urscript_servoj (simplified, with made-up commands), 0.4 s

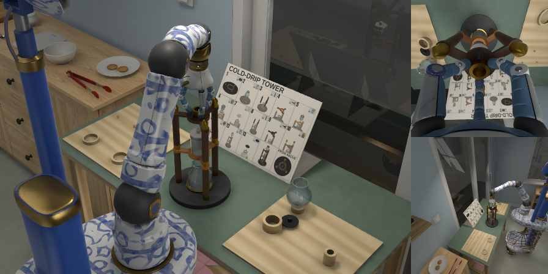R joints -12 25 20 86 -8 70 -25, 492 224 319, -1 1 -100, 52 85 1, 37, tips 0 -27 145, 23 12 146, -24 13 146. Torso joints 578. Base. Camera -554 -838 1256, 58 58 -57, 70 -72 -1
servoj([-0.2150, 0.4433, 0.3533, 1.5063, -0.1438, 1.2204, -0.4389])
rq_move(188)
set_thumb([0.000, -0.027, 0.145])
set_index([0.023, 0.012, 0.146])
set_middle([-0.024, 0.013, 0.146])
set_torso([0.578])
set_base([0.000, 0.000, 0.0000])

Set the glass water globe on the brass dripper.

servoj([-0.1766, 0.4168, 0.3496, 1.4367, -0.1294, 1.3137, -0.4937])
rq_move(138)
set_thumb([0.000, -0.041, 0.147])
set_index([0.035, 0.021, 0.147])
set_middle([-0.035, 0.020, 0.147])
